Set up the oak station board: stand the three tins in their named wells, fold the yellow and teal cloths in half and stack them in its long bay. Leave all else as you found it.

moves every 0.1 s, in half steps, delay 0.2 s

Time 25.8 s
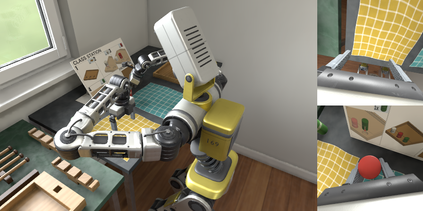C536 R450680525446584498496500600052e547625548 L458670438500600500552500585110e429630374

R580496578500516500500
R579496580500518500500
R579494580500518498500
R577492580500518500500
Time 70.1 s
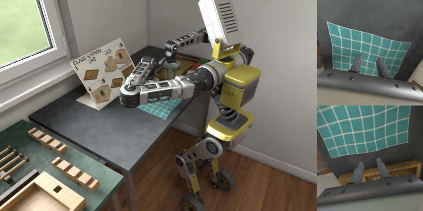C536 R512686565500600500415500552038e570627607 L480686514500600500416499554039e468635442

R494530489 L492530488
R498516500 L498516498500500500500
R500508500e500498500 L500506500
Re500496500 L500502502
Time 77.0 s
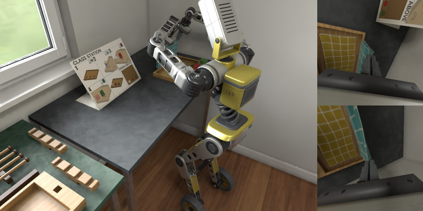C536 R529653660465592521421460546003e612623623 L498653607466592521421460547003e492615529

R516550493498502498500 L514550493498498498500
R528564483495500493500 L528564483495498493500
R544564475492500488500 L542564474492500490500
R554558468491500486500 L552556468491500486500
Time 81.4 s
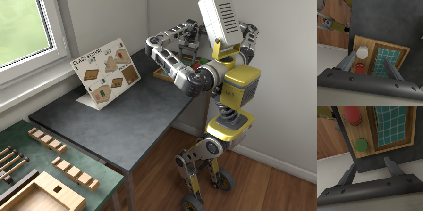C536 R577656639496600503415495552081e644627618 L539656575495600503414495551082e489613525

hold
hold
hold
hold
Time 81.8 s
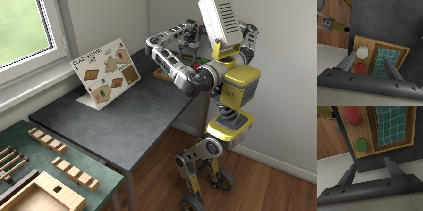C536 R577656639496600503415495552081e644627618 L539656575495600503414495551082e489613525

done
